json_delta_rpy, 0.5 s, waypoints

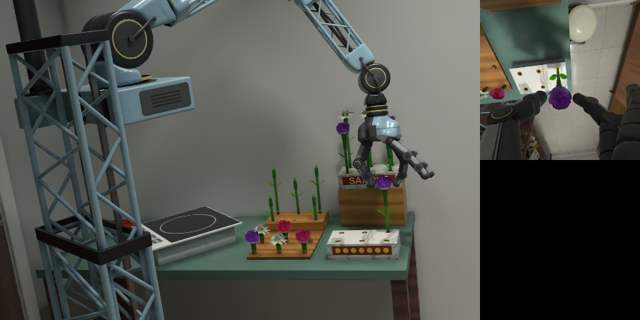R 632 -311 200, -15 -13 -98, 36 -93 7, 48, tips 0 -37 176, 30 119 162, 0 35 178, -30 119 161. Camera -715 -1321 666, 63 75 -21, 74 -66 -13

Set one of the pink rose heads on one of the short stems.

{"arm": {"position": {"x": -10.4, "y": 10.2, "z": 39.0}, "rotation": {"roll": -0.2, "pitch": 0.0, "yaw": -1.0}, "grip": 0.36, "thumb": {"thumb_x": 0.0, "thumb_y": -4.5, "thumb_z": 0.0}, "index": {"index_x": 0.0, "index_y": 5.8, "index_z": -4.5}, "middle": {"middle_x": 0.0, "middle_y": 4.5, "middle_z": 0.0}, "ring": {"ring_x": 0.0, "ring_y": 5.2, "ring_z": -4.4}}}
